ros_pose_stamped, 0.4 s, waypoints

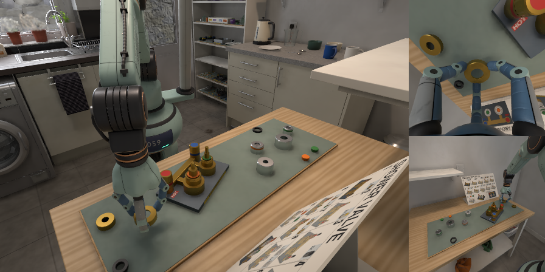R 524 -164 63, 0 -1 -100, 69 72 0, 43, tips 0 -29 146, 26 15 146, -26 15 146. Base. Camera 901 -203 469, -77 39 -51, 46 89 -2
pose: {position: {x: 0.5238, y: -0.1640, z: 0.0633}, orientation: {x: 0.374, y: 0.928, z: -0.002, w: 0.002}}
gripper: {position: 0.0434}
thumb: {thumb_x: 0.0000, thumb_y: -0.0290, thumb_z: 0.1457}
index: {index_x: 0.0261, index_y: 0.0151, index_z: 0.1458}
middle: {middle_x: -0.0262, middle_y: 0.0146, middle_z: 0.1458}
base: {forward: 0.0000, left: 0.0000, turn_left: 0.000}

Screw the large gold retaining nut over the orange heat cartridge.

pose: {position: {x: 0.5018, y: -0.1083, z: 0.1101}, orientation: {x: -0.002, y: 1.000, z: 0.000, w: 0.001}}
gripper: {position: 0.0288}
thumb: {thumb_x: 0.0000, thumb_y: -0.0133, thumb_z: 0.1396}
index: {index_x: 0.0043, index_y: 0.0037, index_z: 0.1358}
middle: {middle_x: -0.0042, middle_y: 0.0028, middle_z: 0.1358}
base: {forward: 0.0001, left: 0.0001, turn_left: 0.000}
